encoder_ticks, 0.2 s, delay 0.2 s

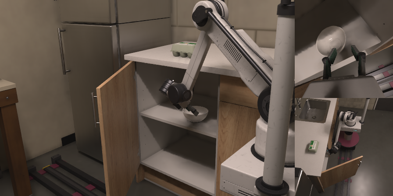R joints 16 54 152 -46 85 97, 632 -357 99, -11 -71 -69, -95 29 -15, 51. Torso joints 126. Camera -282 979 724, 65 -69 -32, -74 -67 -4
2230,2666,3782,1527,3012,3151,51,126

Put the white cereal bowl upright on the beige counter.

2229,2744,3800,1436,3067,3255,45,126
